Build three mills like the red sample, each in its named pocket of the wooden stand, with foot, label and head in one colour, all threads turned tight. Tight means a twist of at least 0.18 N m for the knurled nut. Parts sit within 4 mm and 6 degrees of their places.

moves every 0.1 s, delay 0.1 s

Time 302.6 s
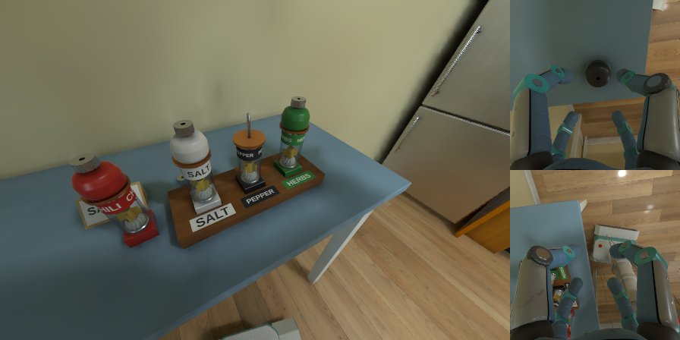C541 R588499307500600500460499408049t500469623i532500623m500532623r468500623e641441257 L385547243500600500590500457067t500540623i540500623m500460623r460500623e358448193 E487542

L499518498500492500500
L500508499500496501500
hold
L500499500500500500500
hold
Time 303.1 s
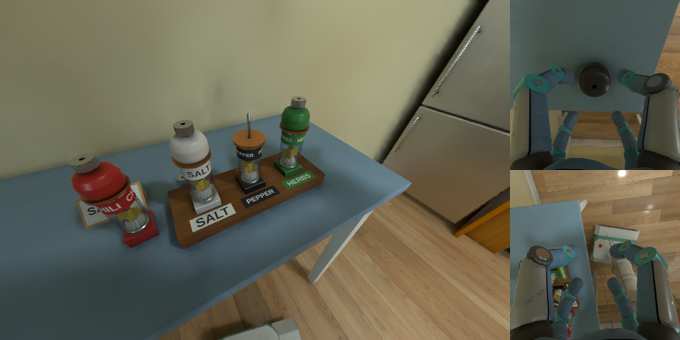C541 R588499307500600500460499408049t500469623i532500623m500532623r468500623e641441257 L384559240500600500596500473067t500540623i540500623m500460623r460500623e357453197 E487542

hold
L499506500
L499513500e498508510
L499520500e497512514
L499522500
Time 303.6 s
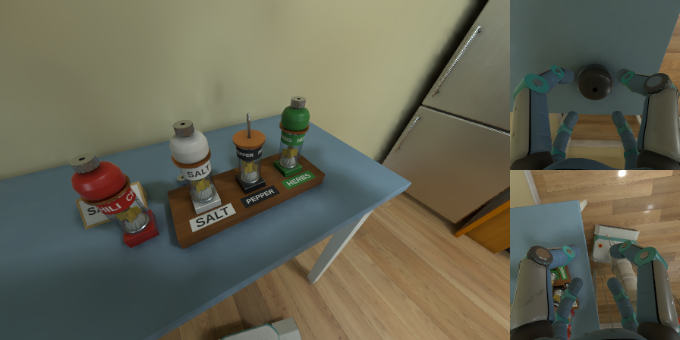C541 R588499307500600500460499408049t500469623i532500623m500532623r468500623e641441257 L383562241500600500596500473067t500540623i540500623m500460623r460500623e356455199 E487542

L500519499
L500512499
L500505499
hold
hold
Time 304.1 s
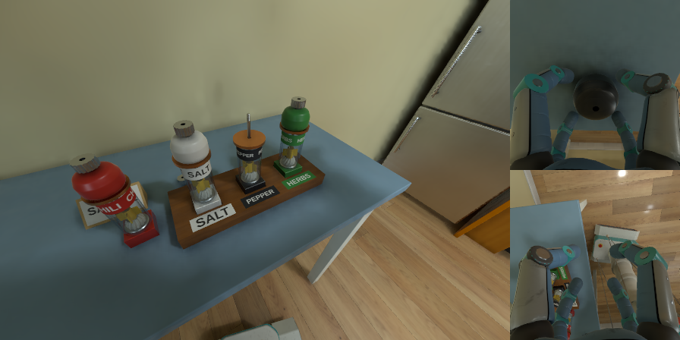C541 R588499307500600500460499408049t500469623i532500623m500532623r468500623e641441257 L383570241500600500596500473067t500540623i540500623m500460623r460500623e355461203 E487542

Lt500496500i496500500m500504500r504500500
Lt500488500i488500500m500512500r512500500
Lt500488500r512500500
Lt500488500i488500500m500512500r513500500
Lt500498499i497500499m500503499r504500498
L500499500t500494497i491500497m500510497r510500496
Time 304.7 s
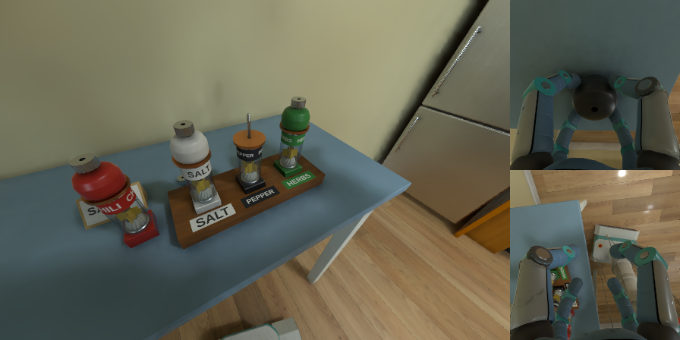C541 R588499307500600500460499408049t500469623i532500623m500532623r468500623e641441257 L383570241500600500596500473049t500530624i531500624m500468624r469500624e355461203 E487542

Lt500489495i485500494m500516494r516500493
L500498500i484500494m500516494r517500494
L501490500i485500495
L501480500r516500495
L504468503
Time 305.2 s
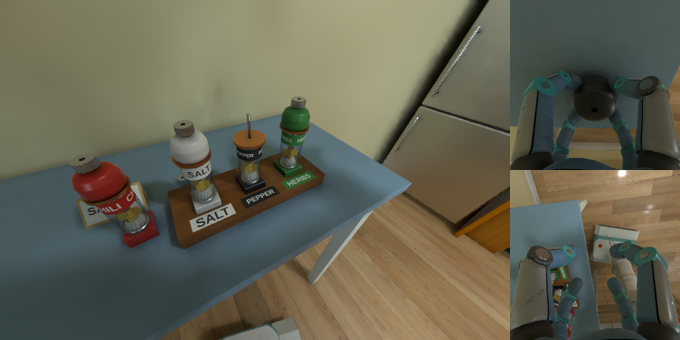C541 R588499307500600499460499408049t500469623i532500623m500532623r468500623e641441257 L383568241500600500596500473047t500530623i530500623m500469623r470500623e355460203 E487542

L509458508
L515455515
L521457522
L526463527
L530468530
